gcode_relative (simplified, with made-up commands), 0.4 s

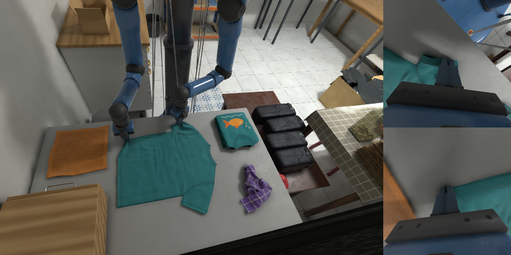R 403 -218 15, 1 0 -100, -26 96 0, 4. L 254 47 15, 1 0 -100, -72 70 -1, 3. Base. Camera 933 63 900, -59 5 -81, -5 99 10

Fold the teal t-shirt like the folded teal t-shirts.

T1 G91 G1 X0.2 Y0.4 Z2.6 A0.1 B0.2 C0.4 S0.0
T2 G91 G1 X1.8 Y0.0 Z5.5 A0.4 B-0.3 C-0.8 S0.8
